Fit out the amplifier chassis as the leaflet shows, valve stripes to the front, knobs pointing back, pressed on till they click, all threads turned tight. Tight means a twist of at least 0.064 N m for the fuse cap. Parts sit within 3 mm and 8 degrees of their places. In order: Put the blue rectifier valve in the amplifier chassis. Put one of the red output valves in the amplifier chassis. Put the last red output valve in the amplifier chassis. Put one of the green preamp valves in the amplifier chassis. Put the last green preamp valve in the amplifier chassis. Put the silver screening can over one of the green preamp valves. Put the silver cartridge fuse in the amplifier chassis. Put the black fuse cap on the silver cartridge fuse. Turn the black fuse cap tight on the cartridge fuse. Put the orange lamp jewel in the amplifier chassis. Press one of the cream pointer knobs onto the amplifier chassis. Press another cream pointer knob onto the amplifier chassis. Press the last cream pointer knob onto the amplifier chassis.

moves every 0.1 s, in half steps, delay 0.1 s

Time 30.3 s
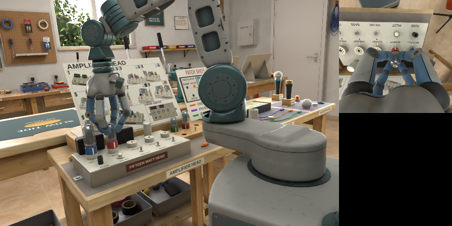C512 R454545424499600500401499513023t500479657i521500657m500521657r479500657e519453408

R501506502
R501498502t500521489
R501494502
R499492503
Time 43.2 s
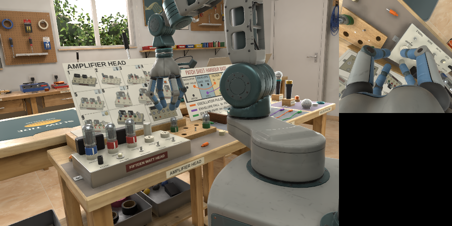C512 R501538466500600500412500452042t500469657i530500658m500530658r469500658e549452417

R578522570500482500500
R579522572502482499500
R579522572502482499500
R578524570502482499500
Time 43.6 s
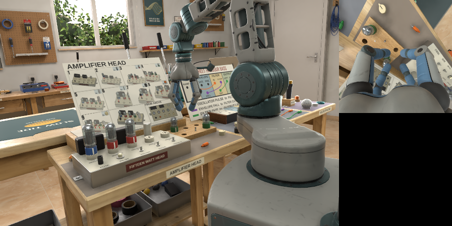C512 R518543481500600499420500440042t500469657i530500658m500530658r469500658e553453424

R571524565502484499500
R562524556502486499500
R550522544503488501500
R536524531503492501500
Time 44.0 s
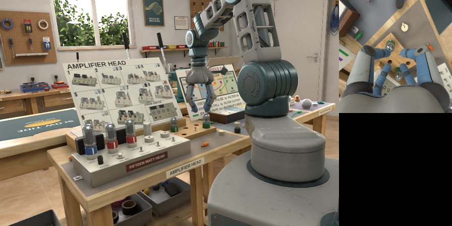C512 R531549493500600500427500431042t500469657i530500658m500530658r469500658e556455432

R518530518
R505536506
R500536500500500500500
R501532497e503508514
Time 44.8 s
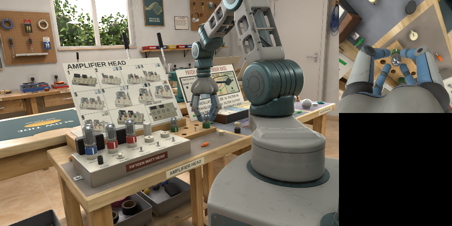C512 R534558495500600500428500430042t500469657i530500658m500530658r469500658e557457437

hold
Rt500504501i495500500m500495500r506500500
hold
Rt500505500i495500500m500495500r506500500
Rt500506500i495500500m500495500r506500500
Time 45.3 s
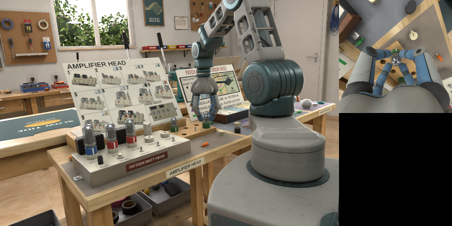C512 R534558495500600500428500430033t500473658i526500658m500526658r474500658e557457437

Rt500506500i495500500m500495500r506500500
Rt500506500i495500500m500495500r506500500
Rt500501499i499500499m500499499r502500499
Rt500505497i492500496m500492496r508500496
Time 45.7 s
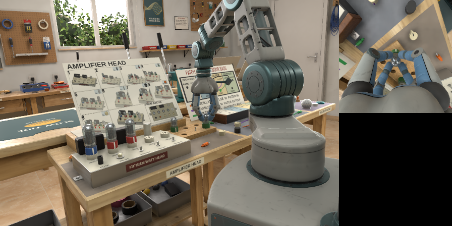C512 R534558495500600500428500430026t500478658i523500658m500523658r478500659e557457437

Rt500510495i485500493m500485493r515500492
Rt500513494i481500491m500481491r519500490
R500492500
R500476500
R495460496500502500500i482500491
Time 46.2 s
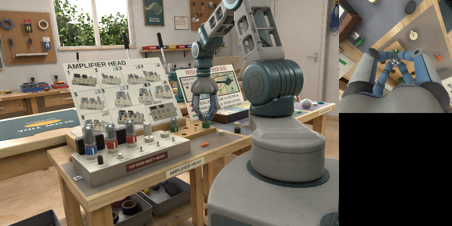C512 R534557495500600500428500430023t500479657i522500657m500521657r480500657e557457436

R486452487500506500500
R469450471500514500500
R449452452500522500500
R432460438499530498500
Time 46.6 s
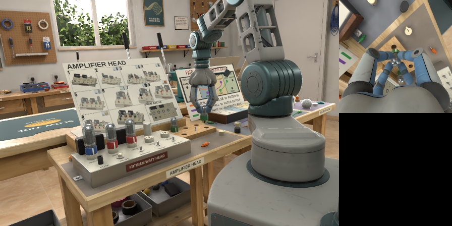C512 R529547491500600500423500436023t500479657i522500657m500521657r480500657e557454428

R426468430499534498500
R422476427498534501500
R422480427498534501500
R422484427498536501500
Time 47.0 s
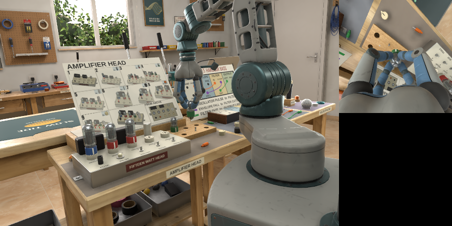C512 R513540476500600501410500456023t500479657i522500657m500521657r480500657e553452419

R422486426498536501500
R422488426498536501500
R422490426499536498500
R425494428499536498500
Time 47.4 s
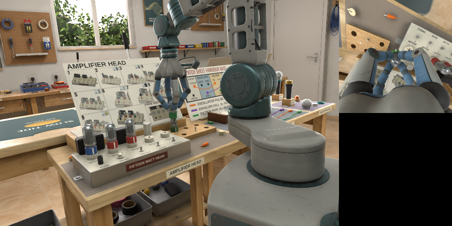C512 R497537460500600501402500482023t500479657i522500657m500521657r480500657e547452413

R427498432498534501500
R439506442499528503500
R452516455498522501500e475500499
R469524471498514501500e480500506
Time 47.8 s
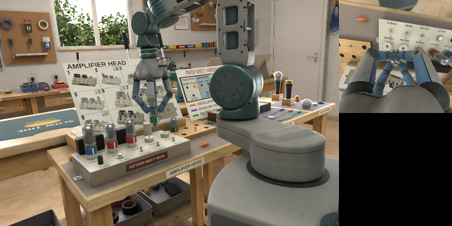C512 R483538446500600501400500505023t500479657i522500657m500521657r480500657e541452410

R486526487
R498522496
R500510500500500500500
hold
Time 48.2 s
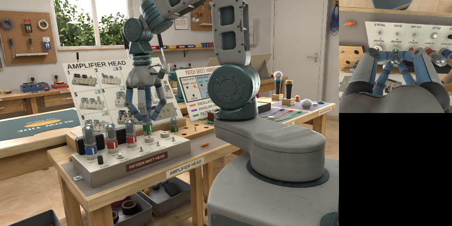C512 R480543444500600500400500509023t500479657i522500657m500521657r480500657e539452411

hold
hold
hold
R501508502500502500500
R501514502499504498500
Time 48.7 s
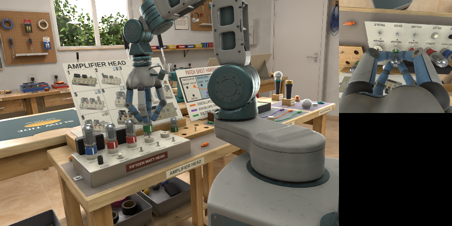C512 R480543444500600500400500510023t500479657i522500657m500521657r480500657e538452411

R501518502
R501518502
hold
R500504500
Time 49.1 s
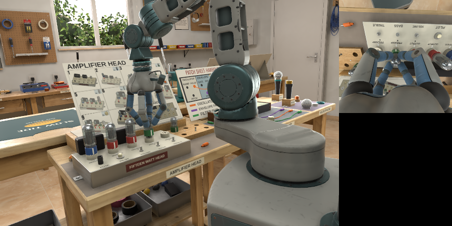C512 R480547444501600499401501511023t500479657i522500657m500521657r480500657e537452412

hold
hold
R500508500t500513493i478500488m501479488r522500488
R500518500t500519490i469500482m501470482r530500482
R500524500t500520489i468500480m501469481r531500480
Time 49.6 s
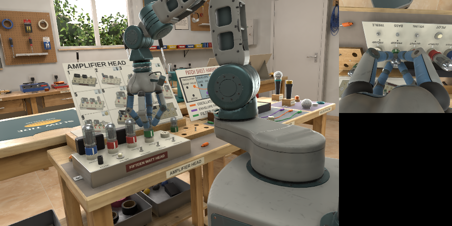C512 R480548444501600499401501511022t500479657i521500657m500521657r480500657e536452413

R500526500m501470481
R501526502t500520489i469500481
R501524502
R501514502
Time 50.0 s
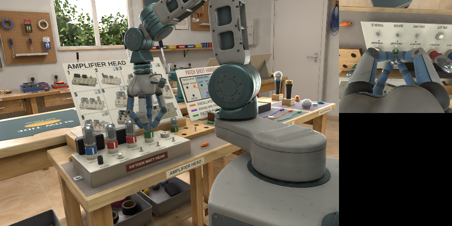C512 R480549444500600500401500511022t500480656i521500657m500521656r480500657e536452413

R501504502
R501498502
R501492502
R499490503
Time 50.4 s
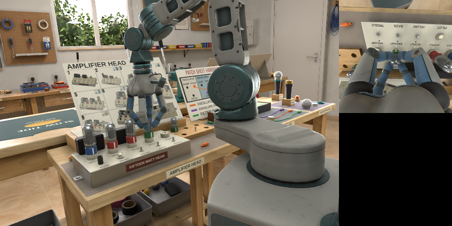C512 R480548444501600499401501511022t500480656i521500657m500521656r480500657e536452412

hold
hold
R499492503500500500500t500511495i483500492m500484492r517500492
R499490503t500500499i500500499m500501500r500500499
Rt500498500i502500500m500502500r498500500
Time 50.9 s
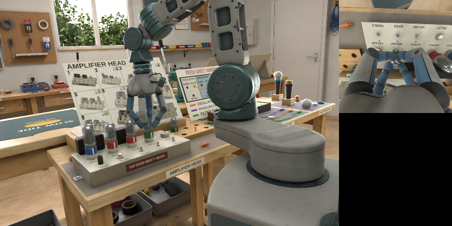C512 R480548444501600499401502511024t500479657i523500657m500522657r479500657e536452412

Rt500496500i504500500m500504500r496500500
Rt500493500i506500500m500507500r492500500
Rt500493500i506500499r492500500
Ri504500500
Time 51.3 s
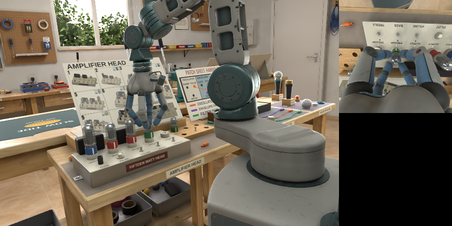C512 R480547444501600499401501511038t500471657i529500657m500528657r473500657e536452412

hold
hold
hold
R500490500t500500501m500501501
R502470504
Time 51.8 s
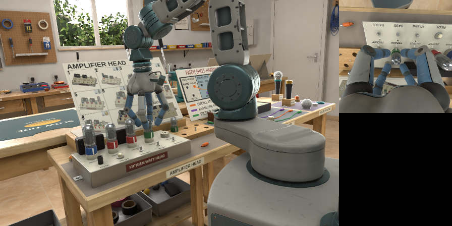C512 R480546444501600499401501511042t500469657i531500657m500530657r470500657e537452412

R509458518
R518454536500502500500
R527466558500504500500
R536488578501504502500
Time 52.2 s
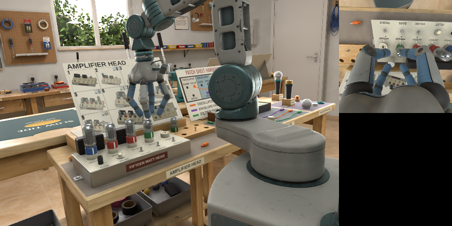C512 R483538451501600499401501512042t500469658i531500657m500531658r470500657e540452413

R541510589501504502500
R542524591500504500500
R541530589500504500500
R540532587503504501500
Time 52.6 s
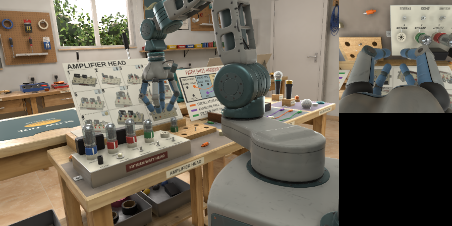C512 R492541470500600499401501515042t500469658i531500657m500531658r470500657e539453422

R540532583503504501500
R535530572503504501500
R526528559502504499500
R519526542
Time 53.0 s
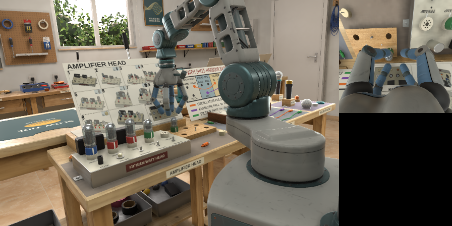C512 R499548486500600499402500518042t500469658i531500657m500531658r470500657e537456432

R513530525
R505534511
R500536500
R499532498
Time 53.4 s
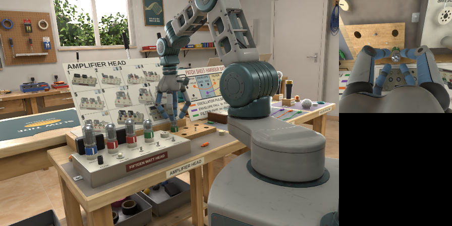C512 R501555490501600500402501518042t500469658i531500657m500531658r470500657e536458436

R499524498
hold
hold
hold
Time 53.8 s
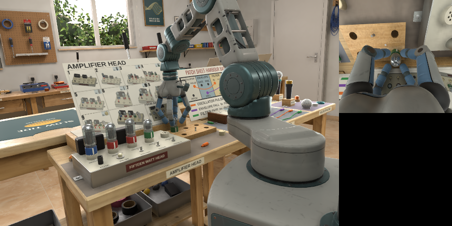C512 R501558489501600500402501518042t500469658i531500657m500531658r470500657e535458436

R500500500
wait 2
Rt500506500i495500500m500494500r504500501
hold
Rt500506499i495500500m500494499r504500500
Rt500506500i495500500m500494500r506500500
